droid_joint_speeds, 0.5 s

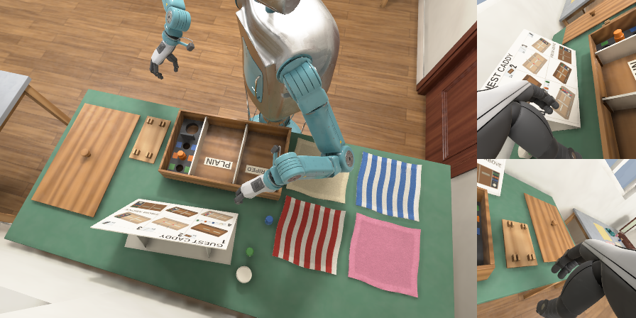R joints 115 43 -104 131 60 -76 88, 455 -130 213, 0 0 -100, 100 9 0, 50, tips 15 15 124, 21 79 126, 4 79 126. L joints -15 42 54 135 64 -94 3, 324 456 172, 0 -1 -100, -100 0 0, 77, tips 15 0 125, 21 -92 125, 4 -93 125. Torso joints 291. Base. Camera 415 665 1063, -10 -36 -93, -93 36 -4

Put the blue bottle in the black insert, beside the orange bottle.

[0.00, 0.00, 0.00, 0.00, 0.00, 0.00, 0.00, 0.48, 0.000, 0.000, 0.000, 0.000, 0.000, 0.000, 0.000, 0.000, 0.000, -0.09, -0.06, 0.25, -0.24, 0.10, 0.01, -0.35, 0.38, 0.000, -0.015, 0.000, 0.000, 0.015, 0.000, 0.000, 0.015, 0.000, 0.000, 0.000, 0.000, 0.000]
